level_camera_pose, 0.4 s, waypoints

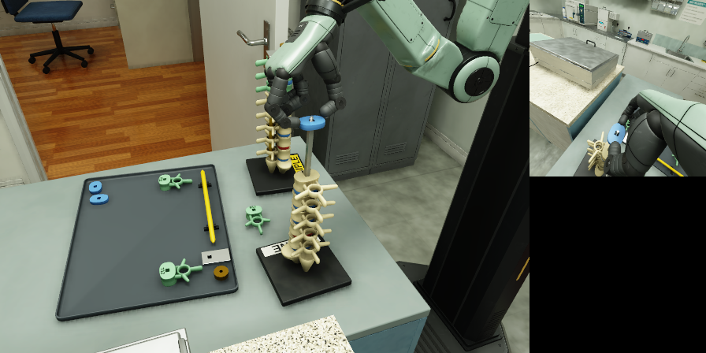R 76 345 599, 23 94 -27, -91 10 -41, 21, tips 22 28 129, 22 84 131, 8 53 81, -14 49 72. Base. Camera 686, 0 60 80, 100 0 0
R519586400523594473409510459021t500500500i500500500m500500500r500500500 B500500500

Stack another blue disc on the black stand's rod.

R519600400523594473409510459006t500503499i500498499
